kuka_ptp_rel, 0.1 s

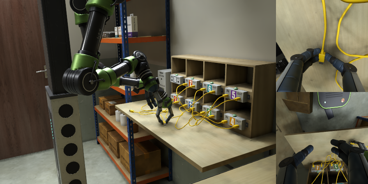R joints -29 -34 136 -43 -106 -67, 284 -214 1060, 26 0 -96, 0 100 0, 46, tips 0 -31 145, 12 31 147, -12 32 146. L joints -29 0 80 -7 -43 -166, 459 17 879, -5 -1 -100, 94 -33 -5, 9, tips 0 14 144, 12 -12 147, -12 -13 146. Torso joints 833. Base. Camera -247 -1193 1402, 40 89 -23, 91 -42 -5

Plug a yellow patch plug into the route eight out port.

R: GRIP(45.9)
L: GRIP(0.0)
L: SET_thumb({thumb_x 0.0, thumb_y 4.1, thumb_z 3.6})
L: SET_index({index_x 0.0, index_y -2.4, index_z 1.9})
L: SET_middle({middle_x 0.0, middle_y -2.5, middle_z 2.0})
